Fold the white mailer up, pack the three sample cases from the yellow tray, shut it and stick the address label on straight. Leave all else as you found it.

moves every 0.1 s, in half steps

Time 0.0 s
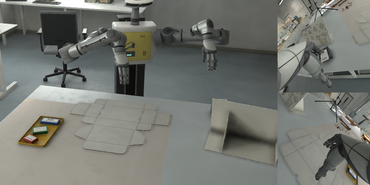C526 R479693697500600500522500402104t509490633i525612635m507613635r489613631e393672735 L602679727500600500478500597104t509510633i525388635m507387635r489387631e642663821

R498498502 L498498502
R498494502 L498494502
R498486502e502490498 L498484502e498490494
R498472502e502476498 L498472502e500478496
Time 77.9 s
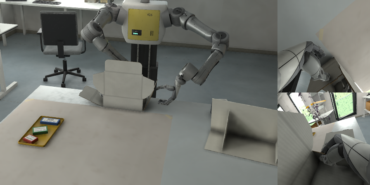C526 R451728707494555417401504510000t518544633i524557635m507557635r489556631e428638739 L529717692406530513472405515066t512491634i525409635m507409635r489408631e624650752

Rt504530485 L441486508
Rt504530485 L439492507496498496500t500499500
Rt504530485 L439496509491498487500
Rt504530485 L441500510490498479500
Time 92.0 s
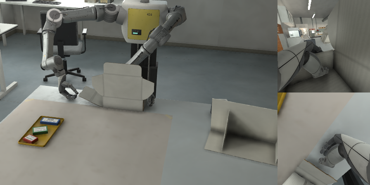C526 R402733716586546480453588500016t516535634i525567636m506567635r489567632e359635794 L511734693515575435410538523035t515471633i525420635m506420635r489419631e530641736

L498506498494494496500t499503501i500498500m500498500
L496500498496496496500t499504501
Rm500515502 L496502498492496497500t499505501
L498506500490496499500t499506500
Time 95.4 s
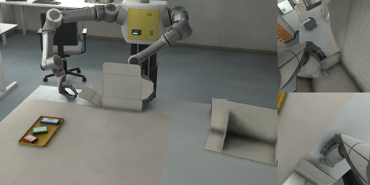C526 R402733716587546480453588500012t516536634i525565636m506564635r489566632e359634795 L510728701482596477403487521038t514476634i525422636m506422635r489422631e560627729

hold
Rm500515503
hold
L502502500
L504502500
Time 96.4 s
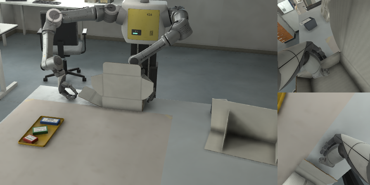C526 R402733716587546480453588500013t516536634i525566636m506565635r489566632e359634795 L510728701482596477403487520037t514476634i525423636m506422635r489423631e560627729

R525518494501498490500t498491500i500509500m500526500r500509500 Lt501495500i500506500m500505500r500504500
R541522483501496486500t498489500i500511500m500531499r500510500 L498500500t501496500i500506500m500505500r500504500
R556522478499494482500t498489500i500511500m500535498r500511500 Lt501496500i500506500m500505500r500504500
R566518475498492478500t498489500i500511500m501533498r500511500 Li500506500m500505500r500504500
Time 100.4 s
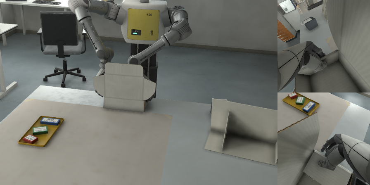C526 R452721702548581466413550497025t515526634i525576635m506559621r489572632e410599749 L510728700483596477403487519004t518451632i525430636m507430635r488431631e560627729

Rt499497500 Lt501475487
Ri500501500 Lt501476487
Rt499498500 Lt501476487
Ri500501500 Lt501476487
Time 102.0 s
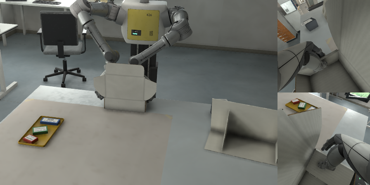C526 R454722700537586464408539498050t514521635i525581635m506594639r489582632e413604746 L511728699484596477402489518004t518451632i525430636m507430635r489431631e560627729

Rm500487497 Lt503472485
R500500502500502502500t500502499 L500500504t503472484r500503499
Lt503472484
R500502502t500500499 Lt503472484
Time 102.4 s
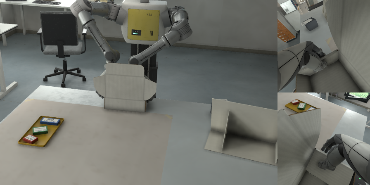C526 R454722700536586464408539498043t514522634i525581635m507581636r489582632e413604746 L511728700484596477402488518004t518451632i526430636m507430635r489431631e560627729

R502506500498500502500 L502500502502502504500t503472484
R504510500t500499500m500501500 L502500502502502506500t504472484
R506512500498500502500 L502500502501502508500t504472484
R508514499498500502500t500499501 L502500502499502508500t504472484
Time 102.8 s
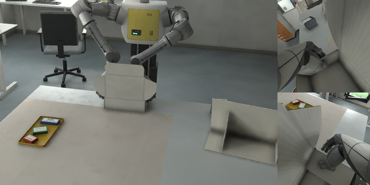C526 R455724700536586463408538498044t514521634i525581635m507582636r489582632e415605745 L511728700481596478403485519004t518451632i526430636m507430635r489431631e562626729

R506514498498500502500t500499501 L502500502499502508500t504472484
R504512500498500502500 L500500502502502506500t504472484r500502500
R504508502t500499500 Lt504471484
R502504502 L500502502t504471484
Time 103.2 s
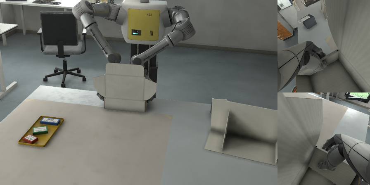C526 R456726699536585462407537497046t514520634i525582635m507582636r489582632e416607744 L511728700478595478404482520005t518451632i526430636m507430635r489431631e564626729

Rm500499500 Lt504471483r500503499
Lt504471483
R502502502500500504500t501508499i500496500m500497499r500497499 Lt504471483
R502510502497502508500t501509499r500495499 Lt504471483
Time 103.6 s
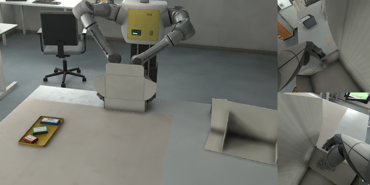C526 R456726699534586462407536497044t514521634i525581635m507581635r489580631e417608744 L511728700478595478404482520005t518451632i526430636m507430635r489432631e564626729

R504516502497504512500t501508499 Lt504471483
R502516502499504512500t500507499i500496499m500497500r500499500 Lt505471483
R500514502499504510500t500505499m500497500 Lt505471483
R496516502500504506500t499505500i499495500m500497500r500499500 Lt505471483
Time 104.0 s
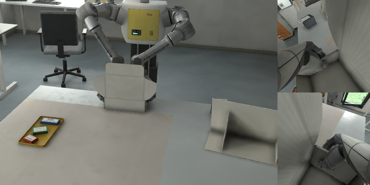C526 R455729699527588460404529499036t515526633i525578635m507579635r489579631e422610741 L511728700478595478404482520005t518451632i526430636m507430635r489432631e564626729

R494514504502504504500t499505500i499496500m500497500 Lt505471483
R492512503502502504500t499506499i499495499m500497499 Lt505471483
R492510503500502506500t499508499i500494499m500496500r500499500 Lt505471483
R492508503t499509498i500494499 Lt505471483
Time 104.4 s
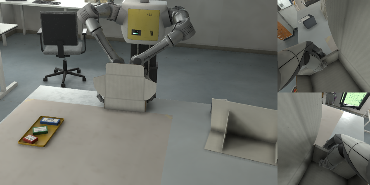C526 R454732700523589460403526501027t515530633i524572634m507575634r489577631e424612741 L511728700478595478404482520005t518451632i526430636m507430635r489432631e564626729

R492506503t499509498m500497500r500499500 Lt505470483m499507498r500502500
Rt499510497i500495499m500496499r500499500 Lt505470483
Rt500511497r500498500
Rt501512497i500496499m500497499
Rt501513497i499495499m500498500r500498500
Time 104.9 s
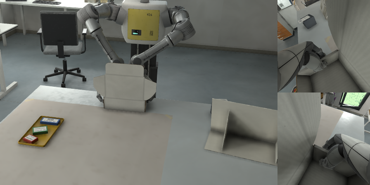C526 R453732700523589460403526501021t516533633i525569634m507571634r489575631e424613741 L511728700477595478404482520005t518451632i526431636m506431635r489432631e564626729

Rt501515496i499494499m500497500r500498500 Lt503479490i498513496m500504499
R496500502t501516496i499493499r500498500 Lt501495498i499503499m500501500r500501500
Rt501517495i499492498m500496499r500498500e488512501 Lt500501500i500499500m500499500r500499500
R494502504t501519494i499491497m500495498r500498500
Rt502521493i499489497m500494498r500498500e482516503 Li500499500m500499500r500498500
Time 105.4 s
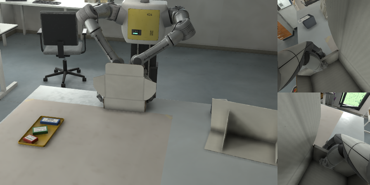C526 R453732700523589460403526501019t516534633i524569634m507570634r489572631e422613741 L511728700477595479404481520008t518454633i526429636m506430635r489431631e564626729

R494502504t502522493r500497500 Lt500500499i500499500m500498500r500498500
Rt502523492i499489497 Lt500502499i500496500m500496500r500496500
R496502504502502502500t502524491i499489496r500497499 Lt498509500i500496500m500495500r500496500
Rt502525491i499488496m499494498r500497499 Lt498515501i500498500m500497500r500498500
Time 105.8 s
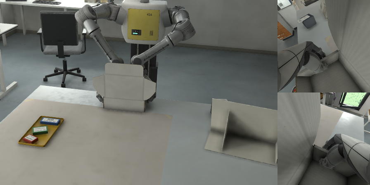C526 R452732700523589460403525502019t516534633i524568634m507569634r489570631e420614741 L511728700477595479404481520016t517458633i526426636m506426635r489427631e564626729

R498502502500500502500t502526490i499487496 Lt497516501i499501500m500500501
Rt502527490m499493498 Lt499508501i499503500m500502500r500502500
Rt503528489i498486495 Lt500501501m500503500
Rt503529489i498485495m500492497 Li500502500
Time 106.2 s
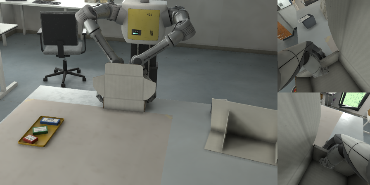C526 R452732700522589460403525502018t516534633i525568635m506569635r489569630e421614741 L511728700477595479404481520028t515471634i525428636m506427635r489428631e565626729

Rt503530488 Lm500503500
Rt503531487i498484494 Li500501500
Rt503531487 L500496502m500501500
Rt503531487 L498496504
Rt503531487
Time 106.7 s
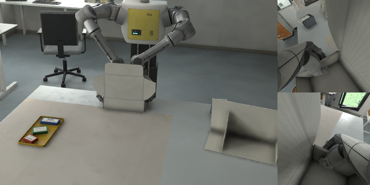C526 R452732700522589460403525502018t516534633i524568634m507569635r489569631e421614741 L511728700477595479404481520024t515470634i525429636m506429635r489429631e564626729

Rt503531487
Rt503531487
Rt503530488
Rt502524491i499488496m500494497r500499500 L502486500500502506500
Rt501519493i499490497m500495498 L504470500501504514500
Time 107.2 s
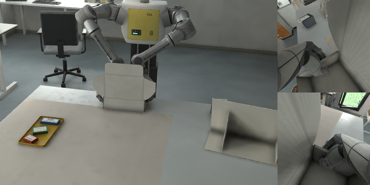C526 R452732700522589460403525502018t516534633i525568634m507569634r489569631e421614741 L511726700474594479405478521024t515470634i525429636m506429635r489429631e566626729

Rt501516495i499492498m500496499 L504460500503504518500
Rt500514496i499494498m499497499r500500501 L504458502503504518500
Rt500512497 L510452501503504516500
Rt500511497i499495498 L516444499503502514500
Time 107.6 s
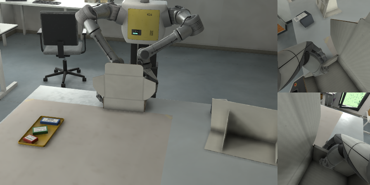C526 R452732700522589460403525502019t516533633i524568634m506569635r489570632e421614741 L512717700462591481409466523024t515470634i525429636m506429635r489429631e576620730

R500504502497504508500t500511497m500498499r500498500 L532436496499500508500
R502506500491508517500t500511497i500496499r500497499 L546430496496496500500
R504508500488510523500t500510497 L564434497498498506500
R504510498486510523500t500510498 L576444500503502518500
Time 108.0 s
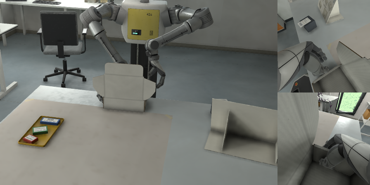C526 R452733700509588454401514506020t516533633i525568634m506569634r489568631e428616739 L523703699457588480410462522024t515470634i525429636m506429635r489429631e590610734

R504512498486512523500t500510498r500499500 L580458502504508528500
R504514496486512525500t500510498m500499500 L574470504503510534500
R502512496491508517500t500510498r500499500 L550482504502508526500
R498510496495504508500t500510498 L520490502
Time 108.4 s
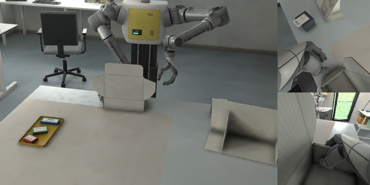C526 R453733700494585447401501512020t516534633i525570635m506570635r489570632e438621737 L536697700440578484421444526024t515470634i525429636m506429635r489429631e615609746

Rt500509498m500497499r500497499 L498498500502500502500
Rt500508498
Rt500509498 L496500500
Rt500509498r500499500
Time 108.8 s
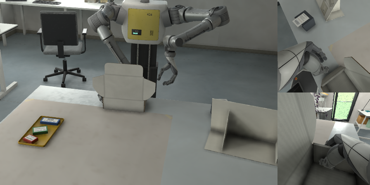C526 R453733699494584447401501512021t516533633i525569635m506570634r489570631e439622737 L535697700440578485421444526024t515470634i525429636m506429635r489429631e616609747

Rt500509498m500498500
Rt500509498
Rt500509498r500498499 L494500502
Rt500509498
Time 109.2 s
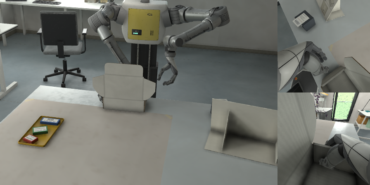C526 R453733699494584447401501512021t516533633i525569635m506570635r489570631e439622737 L535697700439578485421444526024t515470634i525429636m506429635r489429631e616609747

Rt500509498
Rt500509498r500499500
Rt500509498
Rt500515496i499492498m500496499
Rt502525491i498486495m500493497r500496499
Rt503532487i498482493m500491496r500495499
Rt503531487
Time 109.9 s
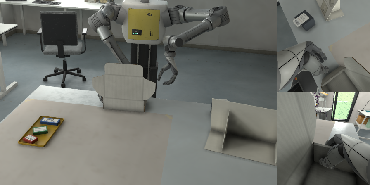C526 R453733699494584447401501512019t516534633i524569634m507570634r489570631e439622737 L535697700440578485421444526024t515470634i525429636m506429635r489429631e616610747

Rt502531488i498482494
Rt502530488m499491497r500495499
Rt502530488
Rt502530488
Rt502530487
Rt502530487
Rt502530487
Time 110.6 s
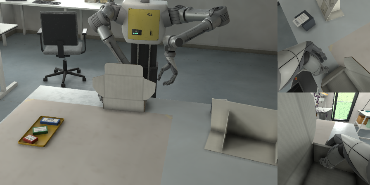C526 R453733699494584447401501512018t516535633i524569635m506569634r489570632e439622737 L535697700440578485421444526024t515470634i525429636m506429635r489429631e616610747

Rt502528489i499483494
R500508502508502501500t500520493i499488495m500493497
R502508504516504503500t499513496i499491497m500495498
R504510506520504504500t498509498i499493498m500496499
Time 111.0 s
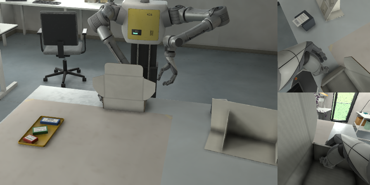C526 R452734699492587451401498513013t517539632i525567634m506568634r489568632e439622737 L535697700440578485421444526024t515470634i525429636m506429635r489429631e616609747

R503510510522504504500t498507499i499494499m500497499r500497499
R503512512524504504500t497505499
R503512512522504504500t497505499i499493498
R501510508516502501500t497505498i499494498m500497499r500498500
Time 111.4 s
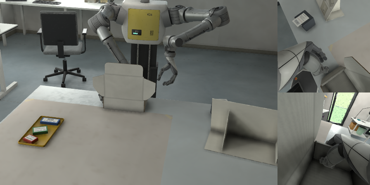C526 R453734701488593465401493515014t517538633i525568635m507568634r489568631e439623737 L535697700440578485421444526024t515470634i525429636m506429635r489429631e616609747

Rt497504499
R500508506t497504498m500498499
Rt497505499i499495499r500497499
Rt497506498i499494498
Rt499517494i499489496m500495498r500496499
Rt500527489i498483494m499492497r500495499
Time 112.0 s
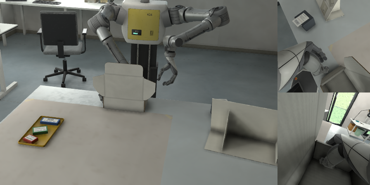C526 R453735701488594468401492515015t516537632i524567634m507568634r489568632e439624737 L535697700440578485421444526024t515470634i525429636m506429635r489429631e616609747

Rt500527489i498483494
Rt500526489m499492497r500495498
Rt499523490i499482493m500491497r500494498
Rt498520492m500492498
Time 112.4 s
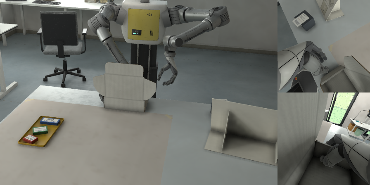C526 R453735702488594468401492515004t518544631i524564633m506564632r489564631e439624737 L535697700440578485421444526024t515470634i525429636m506429635r489429631e616609747

Rt498520491i498483493
Rt498522490m500492497
Rt498523490i497483493
Rt498523490
Rt498521491i499485495
Rt496515494i499488496m499494498r500497499
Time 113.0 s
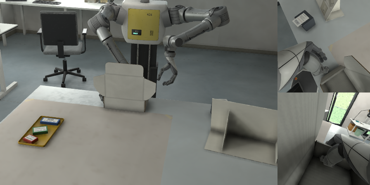C526 R453735702487594468401492515004t518543631i525563634m507563633r489564631e439624737 L535697700440578485421444526024t515470634i525429636m506429635r489429631e616609747

Rt495510496i499491497m499496499r500498499
R500502500490498497500t494506498i499493498m500498500r500499500
R498500496476496494500t494503499i499495499
R496498494471496492500t494502499i499496499r500500501
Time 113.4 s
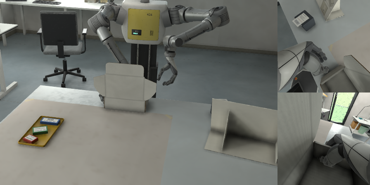C526 R453735701491590458401496514006t517541632i524563634m507563634r489563631e439623737 L535697700440578485421444526024t515470634i525429636m506429635r489429631e616609747

R494496494469496492500t495502499i500497499m500499500
R496496496478496496500t496502500i500498500m500500501r500499500
Rt497501500i501500500m500501501
R500498502498500500500t497501500
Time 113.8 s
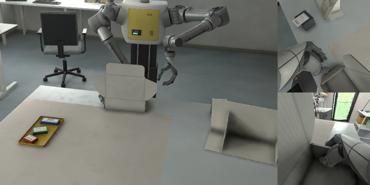C526 R453735699494585447401500512008t517539633i525563634m507564634r489563631e440623737 L535697700440578485421444526024t515470634i525429636m506429635r489429631e616609747

R498498502t498501500
Rt498502499
Rt501510497i499496499m499498499r500498499
Rt501514496i499494499m499497499
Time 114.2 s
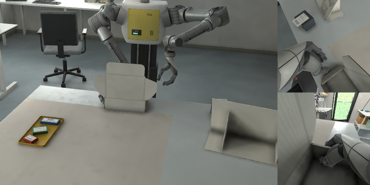C526 R452735699494584447401500512006t517540633i525562634m506563634r489563631e439623737 L535697700440578485421444526024t515470634i525429636m506429635r489429631e616609747

Rt501516495i499493498m499496499r500497499
Rt501518493i498490496m500495498
Rt502521491i498488495m500494497r500496499
Rt502524489i498487495m500493497r500495498
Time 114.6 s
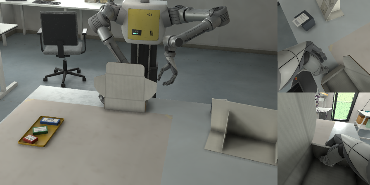C526 R452735699494584447401500512004t517542633i524562634m506563634r489563631e439623737 L535697700440578485421444526024t515470634i525429636m506429635r489429631e616609747

Rt502527487i498485494m500493497
Rt502528486i498484493m500492497r500495498
Rt503529486i497483493m500491497
Rt502529486
